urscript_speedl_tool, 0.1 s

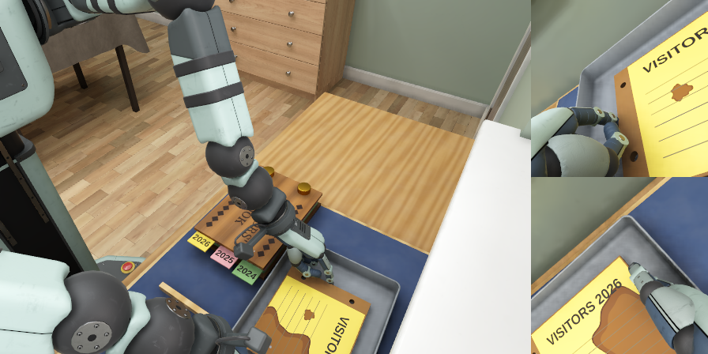R 27 495 209, 65 38 66, 6 83 -55, 24, tips 46 87 62, 22 121 81, 4 125 89, -14 119 85. L 68 571 363, -3 100 -8, -99 -3 12, 0, tips 27 -66 79, 26 -91 103, 4 -34 54, -8 -32 49. Base. Camera 595, 0 68 73, 100 -1 0

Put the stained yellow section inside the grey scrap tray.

speedl(in_tool([-0.002, 0.014, -0.033, 0.00, 0.00, 0.00]), a=5) # right
rq_move(187) # right
set_thumb([0.000, 0.000, 0.000]) # right
set_index([0.000, 0.000, 0.000]) # right
set_middle([0.002, -0.008, 0.014]) # right
set_ring([0.000, 0.000, 0.000]) # right
speedl(in_tool([-0.035, -0.013, -0.016, -0.04, -0.01, -0.05]), a=5) # left
rq_move(255) # left
set_thumb([0.000, 0.000, 0.000]) # left
set_index([0.000, 0.000, 0.000]) # left
set_middle([0.000, 0.000, 0.000]) # left
set_ring([0.000, 0.000, 0.000]) # left
set_base([0.000, 0.000, 0.00])
